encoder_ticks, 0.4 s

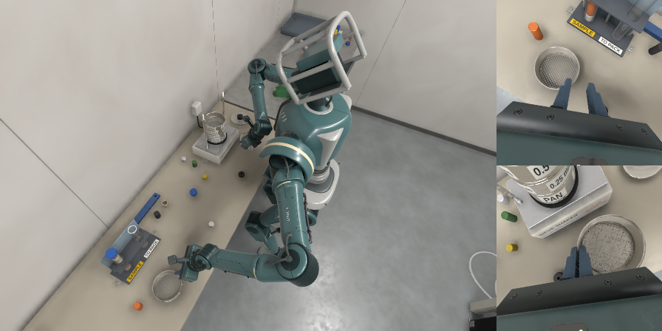R joints 85 10 -112 129 -127 96 140, 310 -32 108, 44 -11 -89, -27 -96 -2, 3. L joints 77 120 -113 114 -121 24 32, 270 587 90, 53 19 -82, 33 -94 -1, 30. Torso joints 394. Base. Camera -27 731 1085, 22 -55 -81, -90 -43 4
3014,2159,771,3515,598,3137,3641,3,2926,3409,759,3342,675,2321,2412,30,394,0,0,2048

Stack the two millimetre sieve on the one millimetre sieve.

3144,2235,882,3586,706,3081,3408,0,2927,3408,756,3341,673,2319,2413,30,395,0,0,2048
